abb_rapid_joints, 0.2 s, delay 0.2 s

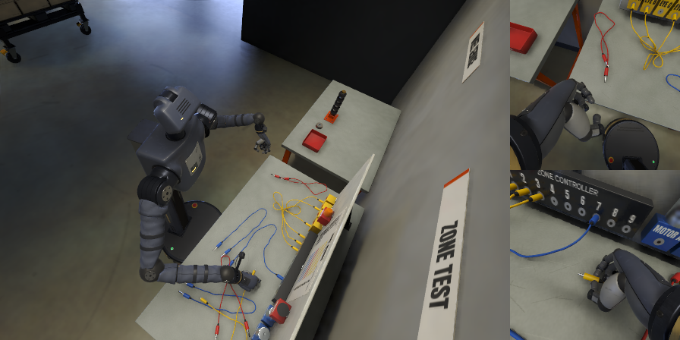R joints 12 47 -32 90 41 -36 45, 544 -297 -4, 9 39 -92, 98 -21 0, 1, tips 17 34 106, 19 56 107, 7 44 68, -10 40 61, -21 40 55. L joints -18 38 32 119 63 -93 37, 357 377 139, -18 -59 -79, -84 -33 43, 13, tips 17 -27 106, 17 -67 108, 6 -43 74, -10 -40 66, -22 -39 59. Torso joints 814. Base. Camera 492 -571 1311, -9 57 -82, 95 30 11
T_ROB_R: MoveAbsJ [12.3,47.4,-31.8,90.0,41.1,-35.9,45.4], vmax, fine, tool0;
T_ROB_R: g_MoveTo 0.6;
T_ROB_R: Set_thumb [17.5,34.5,105.8];
T_ROB_R: Set_index [18.6,56.2,107.5];
T_ROB_R: Set_middle [6.7,44.0,68.2];
T_ROB_R: Set_ring [-10.1,40.5,60.8];
T_ROB_R: Set_little [-21.3,39.8,54.8];
T_ROB_L: MoveAbsJ [-17.6,37.6,31.6,119.4,63.1,-93.0,36.7], vmax, fine, tool0;
T_ROB_L: g_MoveTo 13.2;
T_ROB_L: Set_thumb [17.3,-27.2,106.4];
T_ROB_L: Set_index [17.2,-67.3,107.9];
T_ROB_L: Set_middle [5.9,-43.4,74.0];
T_ROB_L: Set_ring [-9.8,-40.1,66.1];
T_ROB_L: Set_little [-21.7,-39.0,59.2];
Set_torso [814.5];
Set_base [0.0,0.0,0.0];

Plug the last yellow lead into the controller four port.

T_ROB_R: MoveAbsJ [12.6,48.1,-30.9,92.9,40.6,-38.6,46.9], vmax, fine, tool0;
T_ROB_R: g_MoveTo 0.0;
T_ROB_R: Set_thumb [18.5,44.4,101.1];
T_ROB_R: Set_index [20.6,45.7,101.8];
T_ROB_R: Set_middle [6.7,44.1,63.2];
T_ROB_R: Set_ring [-10.0,41.6,56.3];
T_ROB_R: Set_little [-21.4,41.0,51.5];
T_ROB_L: g_MoveTo 13.3;
T_ROB_L: Set_thumb [16.6,-27.0,106.0];
T_ROB_L: Set_index [17.2,-67.0,107.9];
T_ROB_L: Set_middle [5.8,-43.7,73.6];
T_ROB_L: Set_ring [-9.9,-40.4,65.5];
T_ROB_L: Set_little [-21.5,-39.0,59.3];
